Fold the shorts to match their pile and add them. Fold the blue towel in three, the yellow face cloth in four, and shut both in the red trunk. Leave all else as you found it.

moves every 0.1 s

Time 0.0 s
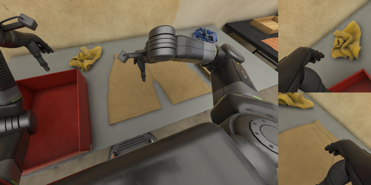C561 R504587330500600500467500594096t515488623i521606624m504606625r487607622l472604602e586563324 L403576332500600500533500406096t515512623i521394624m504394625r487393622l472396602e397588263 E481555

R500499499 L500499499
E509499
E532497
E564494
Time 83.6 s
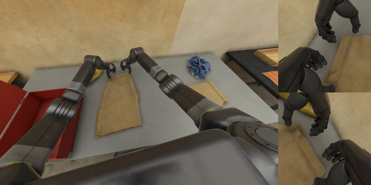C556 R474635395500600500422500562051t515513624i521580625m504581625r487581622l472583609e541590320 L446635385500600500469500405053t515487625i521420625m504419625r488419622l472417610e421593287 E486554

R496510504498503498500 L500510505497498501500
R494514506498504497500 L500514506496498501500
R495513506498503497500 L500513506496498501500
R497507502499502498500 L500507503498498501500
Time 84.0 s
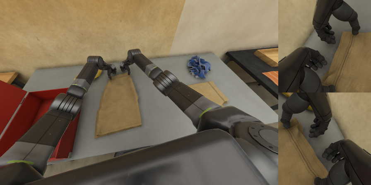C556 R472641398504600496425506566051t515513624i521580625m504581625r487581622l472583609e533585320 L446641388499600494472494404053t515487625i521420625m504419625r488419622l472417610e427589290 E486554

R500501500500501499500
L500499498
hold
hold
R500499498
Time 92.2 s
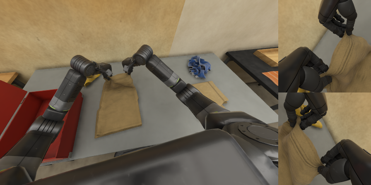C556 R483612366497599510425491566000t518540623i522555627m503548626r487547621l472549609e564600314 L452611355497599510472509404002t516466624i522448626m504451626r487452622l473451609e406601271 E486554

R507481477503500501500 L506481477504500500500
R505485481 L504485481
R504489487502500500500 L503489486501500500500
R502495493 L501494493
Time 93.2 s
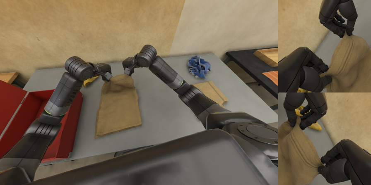C556 R485606359496599514425488565000t518540623i523555627m503548626r487547621l472549609e568601313 L454606348497599513472512405002t516466624i522448626m504451626r487452622l473451609e404602269 E486554

B487500500
B473500500
R502496495 B459500500
B448500500
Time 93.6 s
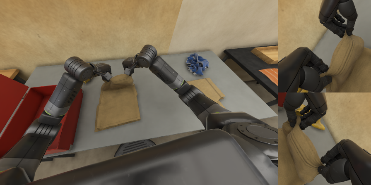C556 R485606358497599513425489565000t518540623i523555627m503548626r487547621l472549609e568600313 L454606347497599513472512405002t516466624i522447626m504451626r487452622l473451609e403602270 E486554

B441500500
B438500500
B440500500
B445500500
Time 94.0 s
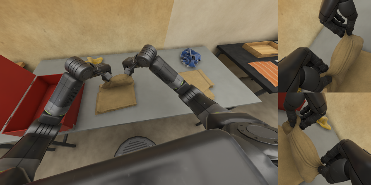C556 R485606359496599514425488565000t518540623i523555627m503548626r487547621l472549609e567601317 L454606348497599513472512405002t516466624i522447626m504451626r487452622l473451609e403602273 E486554

B453500500
B463500500
B477500500
hold
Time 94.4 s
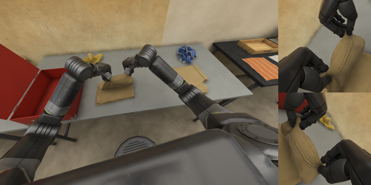C556 R484605360496599514425488565000t518540623i523555627m503548626r487547621l472549609e567601315 L454606349497599514472512405002t516466624i522447626m504451626r487452622l473451609e403602271 E486554

hold
hold
hold
hold
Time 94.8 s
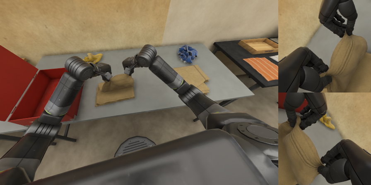C556 R485607359497599513425489565000t518540623i523555627m503548626r487547621l472549609e568600312 L454607348497599513472511405002t516466624i522447626m504451626r487452622l473451609e404602268 E486554

hold
hold
hold
hold
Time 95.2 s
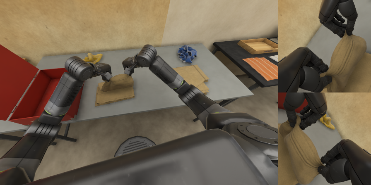C556 R485606359496599513425488565000t518540623i523555627m503548626r487547621l472549609e568601313 L454606348497599513472512405002t516466624i522447626m504451626r487452622l473451609e404602269 E486554

hold
R501499498 L501499498
R502502493503500501500 L502502493503500501500
R503507488505500501500 L503507487505500501500
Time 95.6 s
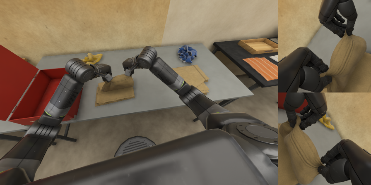C556 R485607358496599516425486565000t518540623i523555627m503548626r487547621l472549609e568601312 L454607347496599516472514405002t516465624i522447626m504451626r487452622l473451609e404603268 E486554

R504512483507500502500 L504512482508500502500
R505515480509500502500 L505515480509500503500
R506516479510500503500 L505516480510500503500
R506517480510500503500 L505517480510500503500
